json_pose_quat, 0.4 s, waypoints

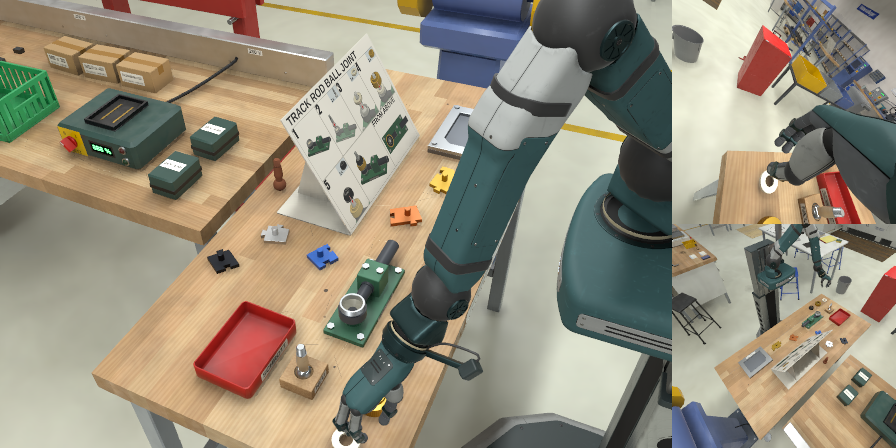R 342 394 137, 0 0 -100, 61 80 0, 25, tips 15 27 124, 23 67 125, 7 66 125. Base. Camera 154 840 961, 34 -66 -67, -91 -42 -4
{"arm": {"position": [0.342, 0.394, 0.137], "rotation": [0.000, 0.320, 0.947, -0.001], "gripper": 0.025, "thumb": [0.015, 0.027, 0.124], "index": [0.023, 0.067, 0.125], "middle": [0.007, 0.066, 0.125]}, "base": [0.000, 0.000, 0.000]}

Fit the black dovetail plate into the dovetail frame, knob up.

{"arm": {"position": [0.500, 0.383, 0.131], "rotation": [-0.002, 0.427, 0.904, -0.002], "middle": [0.007, 0.067, 0.125]}, "base": [0.000, 0.000, -0.001]}
